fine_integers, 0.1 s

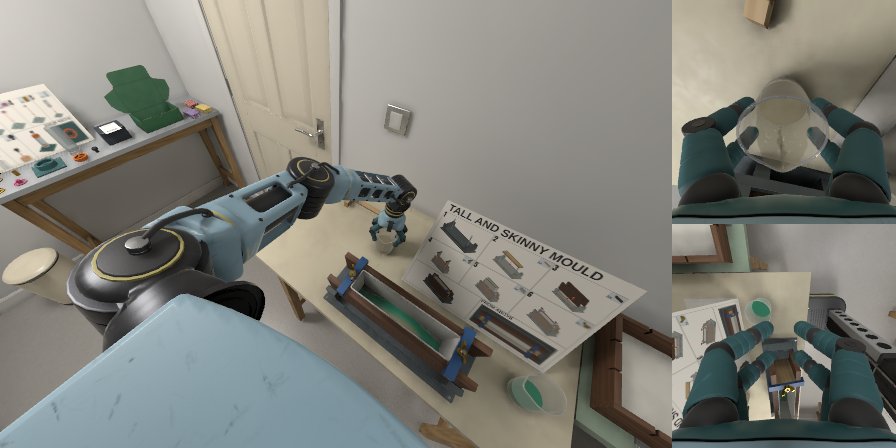R 347 -341 1177, 0 0 -100, -100 1 0, 20, tips 19 -18 131, 19 18 131, -19 18 131, -19 -18 131. L 584 201 926, 0 0 -100, 34 -94 0, 55, tips 18 35 131, 19 -37 131, -19 -37 131, -19 35 131. Base. Head 39 51. Camera 113 47 1571, 49 40 -78, 63 -78 0
34720,-34080,117656,22130,-22282,-1,1980,1859,-1813,13111,1857,1787,13087,-1857,1818,13124,-1857,-1811,13120,58381,20096,92614,-30955,-5347,28,5539,1847,3469,13092,1857,-3690,13092,-1857,-3712,13099,-1857,3483,13125,0,0,0,6824,8888

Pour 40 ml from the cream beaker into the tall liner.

34729,-34092,117648,22133,-22282,8,1986,1859,-1763,13126,1857,1794,13083,-1857,1874,13130,-1857,-1845,13123,58567,20211,92065,-30951,-5365,-7,4065,1850,2452,12918,1957,-1991,12786,-1757,-2114,12899,-1757,1784,12825,-3,1,2,6821,8888
